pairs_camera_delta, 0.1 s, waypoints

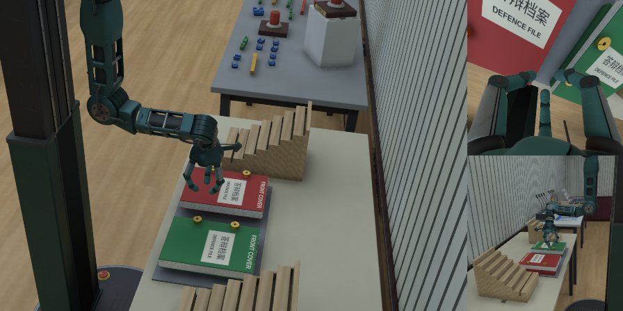R -83 86 1667, -7 83 55, -18 54 -83, 36, tips 0 -26 152, 23 13 152, -23 13 152. Base. Camera 1900, 6 -82 -57

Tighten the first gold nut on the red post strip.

position x=+10 y=-28 z=+65 rotation rx=+3.2 ry=-28.9 rz=-19.7 grip=+1 thumb thumb_x=+0 thumb_y=+1 thumb_z=+0 index index_x=+0 index_y=+1 index_z=+0 middle middle_x=+0 middle_y=+0 middle_z=+0
